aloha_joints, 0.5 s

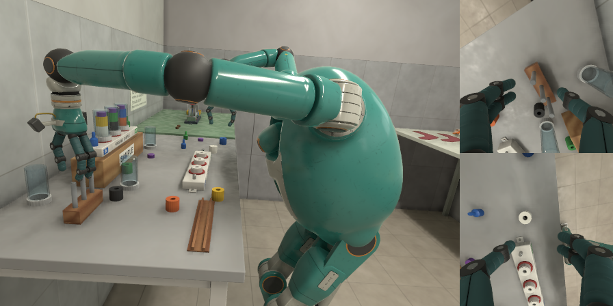R joints 80 127 -63 132 -69 76 37, 300 -419 153, 0 0 -100, -99 16 0, 68, tips 0 -43 146, 12 42 147, -12 41 147. L joints 112 44 -85 48 -78 89 -5, 657 204 131, 0 0 -100, 84 -54 0, 66, tips 0 42 145, 12 -41 147, -12 -41 147. Torso joints 431. Base. Camera 329 873 386, -6 -96 -28, -100 4 7
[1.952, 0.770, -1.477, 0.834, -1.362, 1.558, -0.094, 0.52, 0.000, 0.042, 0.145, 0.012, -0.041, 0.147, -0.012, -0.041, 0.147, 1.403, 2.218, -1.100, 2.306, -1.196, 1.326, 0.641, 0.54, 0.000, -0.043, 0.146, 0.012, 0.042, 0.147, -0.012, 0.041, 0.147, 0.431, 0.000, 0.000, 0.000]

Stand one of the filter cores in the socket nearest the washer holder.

[1.943, 0.776, -1.477, 0.852, -1.365, 1.547, -0.085, 0.38, 0.000, 0.032, 0.145, 0.012, -0.032, 0.147, -0.012, -0.032, 0.147, 1.403, 2.218, -1.100, 2.307, -1.196, 1.326, 0.641, 0.54, 0.000, -0.043, 0.146, 0.012, 0.042, 0.147, -0.012, 0.042, 0.147, 0.431, 0.000, 0.000, 0.000]
